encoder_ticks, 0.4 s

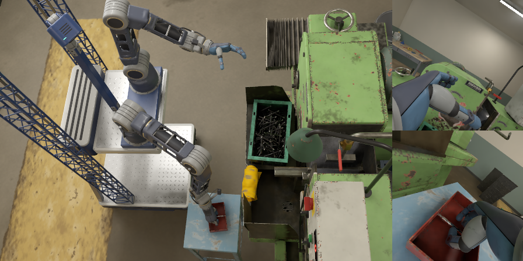R joints 31 90 -10 99 16 -43 43, 551 -460 685, 26 5 -97, 17 -99 0, 11, tips 14 23 91, 15 56 91, 5 37 62, -8 34 55. L joints 0 -2 0 137 -30 -50 103, 663 27 1384, 51 -85 -8, -86 -51 -11, 81, tips 13 10 103, 18 -89 104, 3 -89 105, -11 -90 102. Torso joints 675. Camera 784 -899 2822, -16 39 -91, 99 6 -15
2396,3067,1938,3170,2229,1555,2533,11,14,23,91,15,56,91,5,37,62,-8,34,55,2048,2023,2047,3611,1707,1484,3221,81,13,10,103,18,-89,104,3,-89,105,-11,-90,102,675

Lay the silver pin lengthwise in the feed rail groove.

2397,3083,1939,3152,2234,1557,2532,9,14,25,91,14,53,92,5,37,62,-8,34,55,2048,2024,2047,3610,1707,1484,3221,81,13,10,103,18,-89,104,3,-89,105,-11,-90,102,675
